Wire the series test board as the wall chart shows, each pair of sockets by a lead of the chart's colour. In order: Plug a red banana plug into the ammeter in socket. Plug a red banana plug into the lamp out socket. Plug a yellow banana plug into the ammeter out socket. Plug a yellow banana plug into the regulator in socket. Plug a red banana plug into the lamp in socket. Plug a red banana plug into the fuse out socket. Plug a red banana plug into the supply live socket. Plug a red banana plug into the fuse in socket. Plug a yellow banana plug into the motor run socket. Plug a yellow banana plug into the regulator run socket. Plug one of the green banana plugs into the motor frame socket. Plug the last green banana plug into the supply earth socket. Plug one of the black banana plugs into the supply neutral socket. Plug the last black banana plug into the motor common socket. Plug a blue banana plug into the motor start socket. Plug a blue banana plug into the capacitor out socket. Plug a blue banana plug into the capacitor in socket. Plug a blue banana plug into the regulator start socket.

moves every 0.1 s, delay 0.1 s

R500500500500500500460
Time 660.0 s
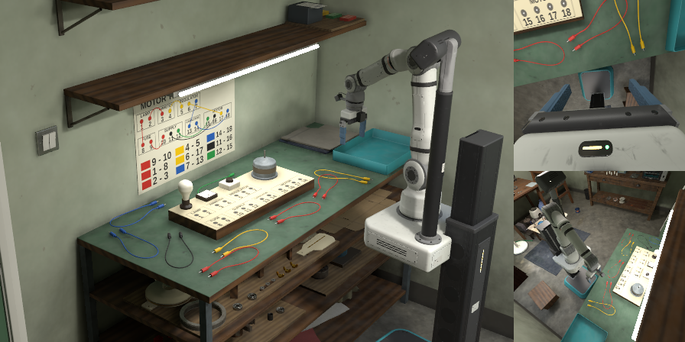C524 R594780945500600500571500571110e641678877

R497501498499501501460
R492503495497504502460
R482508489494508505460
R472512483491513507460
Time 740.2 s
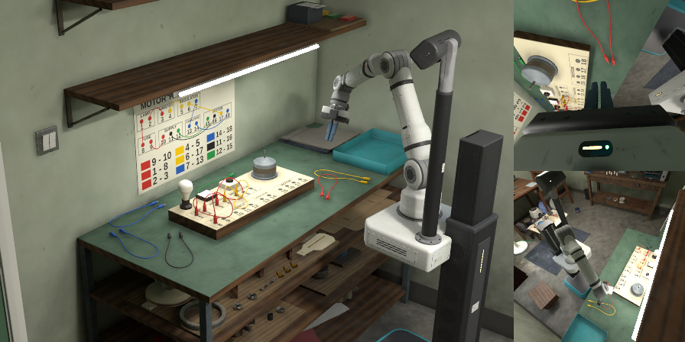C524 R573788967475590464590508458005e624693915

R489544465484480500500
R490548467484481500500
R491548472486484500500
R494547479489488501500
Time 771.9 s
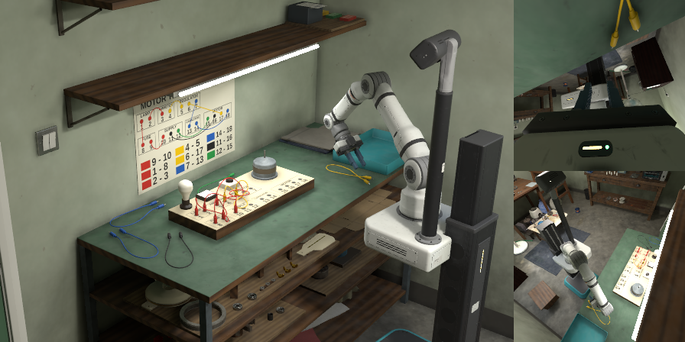C524 R610819971542564435588490547029e613721941

R518523517496505507500
R511521510498503505500
R505518504
R502512501
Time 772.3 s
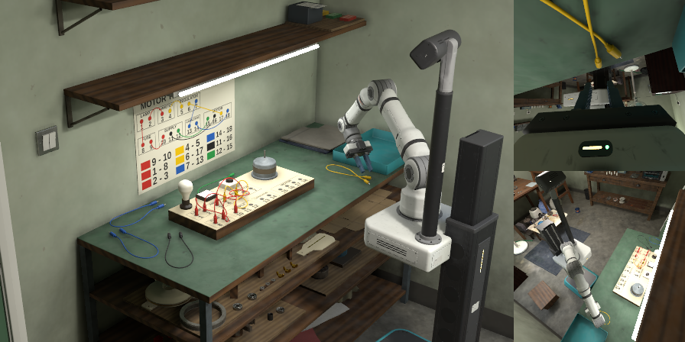C524 R617828978531563429592501540029e621731951

R500506500
hold
hold
hold
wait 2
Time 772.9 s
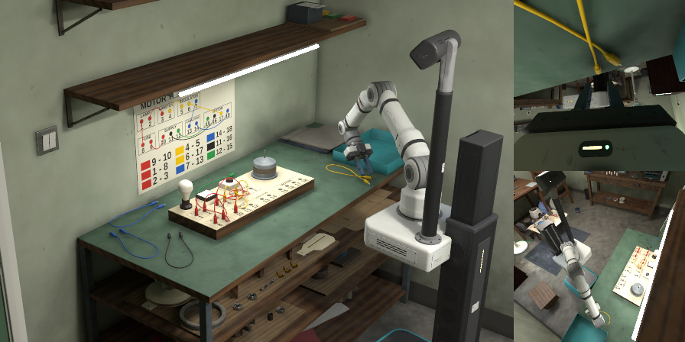C524 R617830978531563429591501541029e621733952

hold
R500503499
R500507499501499500500
R500511498501498500500
R500512498501498500500
R500513499
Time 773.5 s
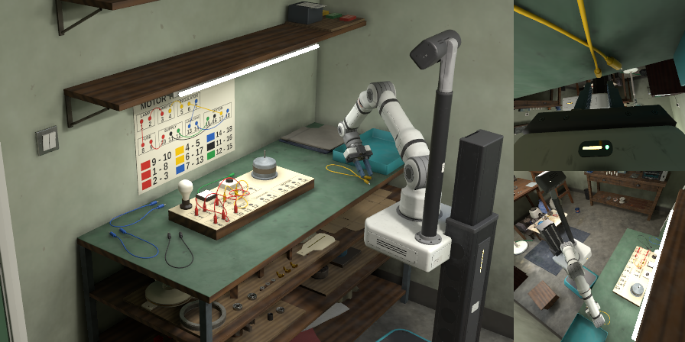C524 R617833978532564430591500542029e620734952

R500513500
R500510500
R500506500
R500502500
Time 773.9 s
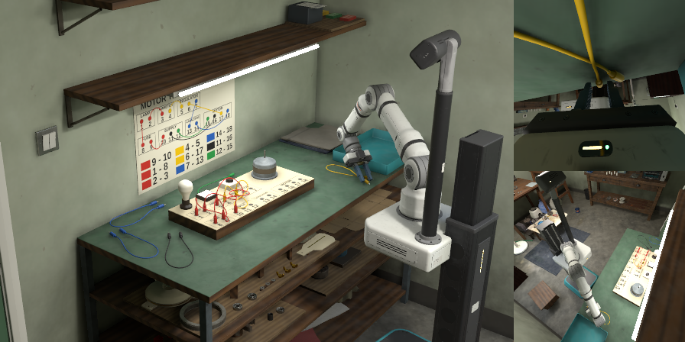C524 R617838977533564431590500543029e619737953

hold
R500500500500500500471
hold
hold
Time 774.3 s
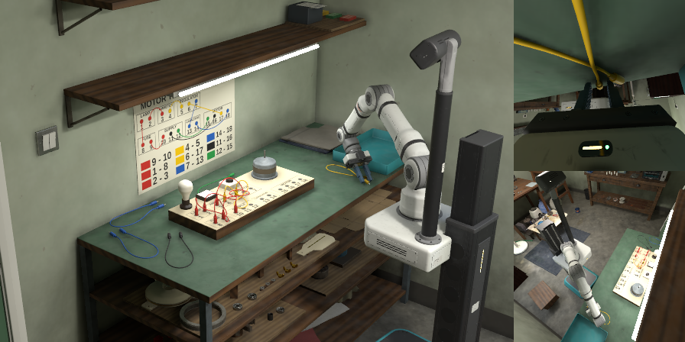C524 R617839977533564431591500543029e619738954

hold
hold
hold
hold
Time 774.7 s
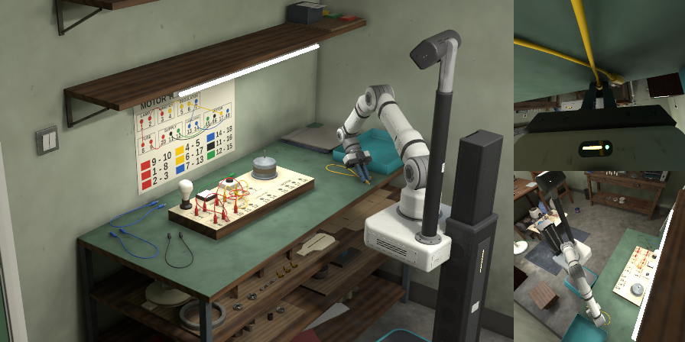C524 R617839977533564431590500543012e619738954

hold
R500496499
R500490499
R500480499
R498473499501499499500
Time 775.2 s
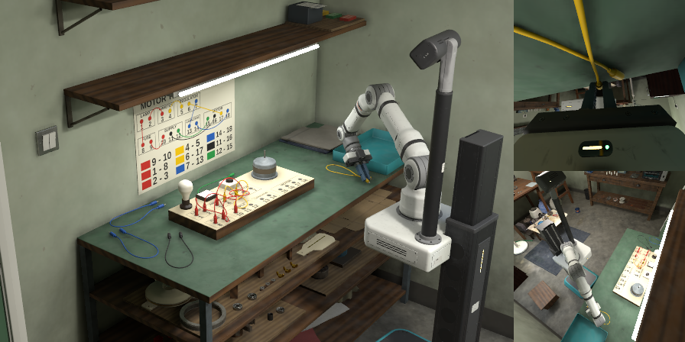C524 R617836977533564431590500543012e619736953

R492465497505498495500
R485461494509496492500
R475460490516494488500
R466462487522493486500
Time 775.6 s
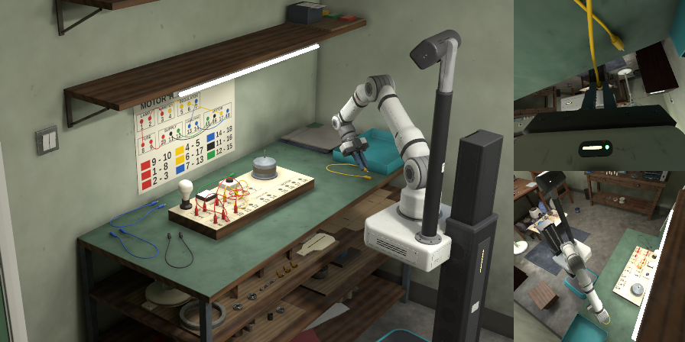C524 R613822976540568438588489546012e617726946

R456465484528492486500
R450467482533491489500
R447468482537491494500
R445467481538491499500
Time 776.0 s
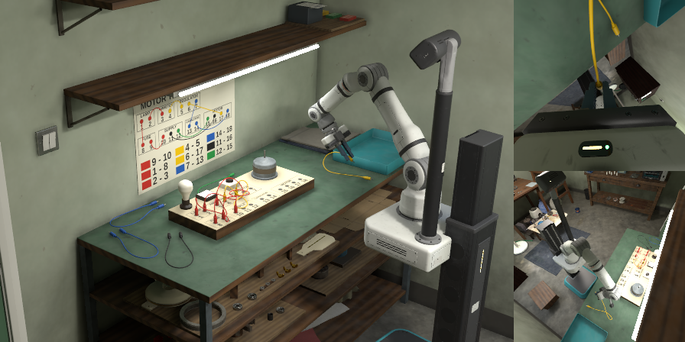C524 R594808969558578476578455543012e607709926

R443467482537492505500
R441467482535493511500
R440466481532494516500
R440466480530495520500
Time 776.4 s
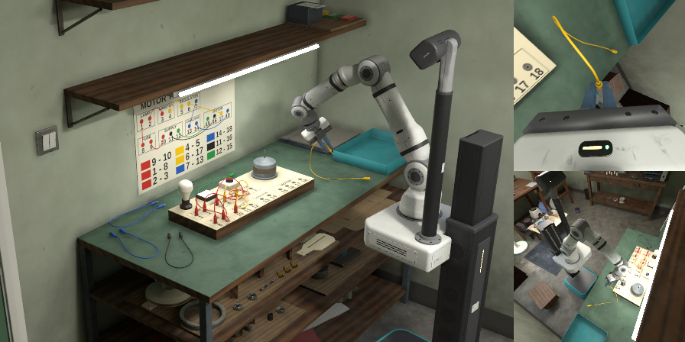C524 R574796962553583520578444527012e603695902

R440468480527496523500
R442472481523497525500
R450484485518498525500
R461500490514500523500
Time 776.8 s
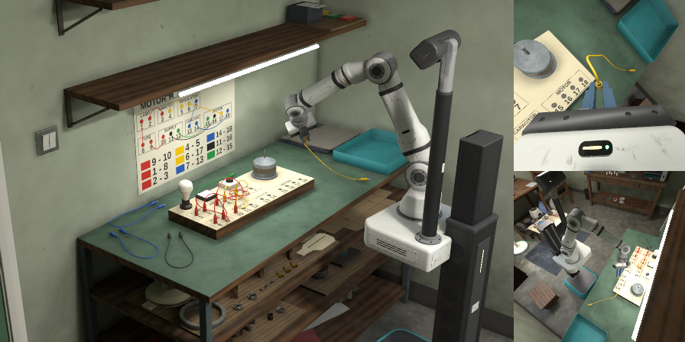C524 R547782952521580557594467512012e607688886

R475520497509503520500
R486537502505505516500
R497550507502506512500
R502556508500505509500
